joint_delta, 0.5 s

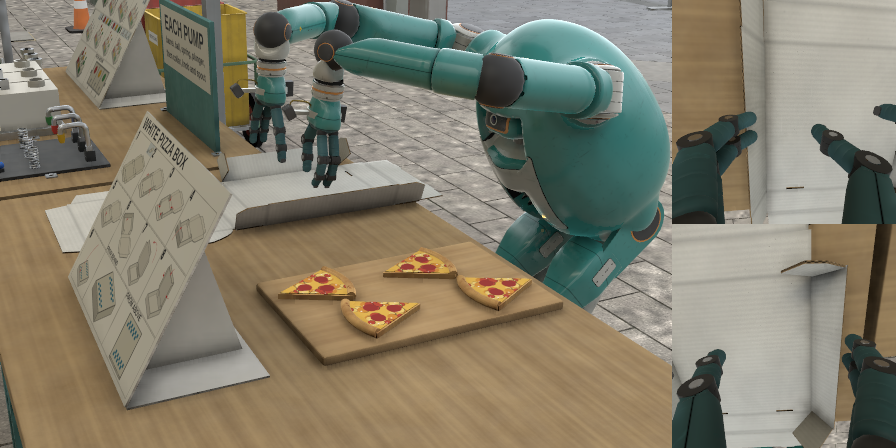R joints 134 43 -87 58 -76 91 -43, 658 -91 85, 6 0 -100, -4 -100 0, 126, tips 0 -75 146, 12 74 146, -12 74 146. L joints 130 52 -80 75 -82 87 -41, 642 99 82, 14 -7 -99, -6 -100 7, 60, tips 0 39 146, 12 -38 147, -12 -38 147. Torso joints 304. Base. Camera 1320 1634 647, -40 -84 -37, -90 43 0

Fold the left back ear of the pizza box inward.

R492458508507514498549500t500500500i500499500m500500500 L449515527365456384332499t500500500i500500500m500500500 B500500500
